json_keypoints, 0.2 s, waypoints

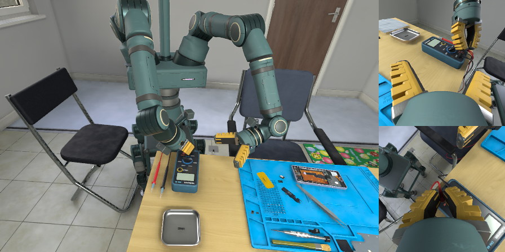R 606 8 810, -35 52 -78, 83 56 0, 8. L 654 129 813, 19 -93 -31, -98 -21 0, 87. Camera 1156 -97 1272, -81 17 -56, 18 98 4
{"right": {"points": [647.5, -54.3, 904.4, 594.3, -0.3, 810.3, 617.4, 15.4, 810.4]}, "left": {"points": [630.8, 240.6, 850.1, 601.8, 117.8, 813.5, 706.5, 139.9, 813.1]}}

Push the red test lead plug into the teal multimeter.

{"right": {"points": [647.5, -54.3, 898.4, 594.4, -0.3, 804.3, 617.3, 15.3, 804.4]}, "left": {"points": [631.7, 241.3, 850.4, 602.7, 118.7, 813.3, 706.9, 140.2, 813.7]}}
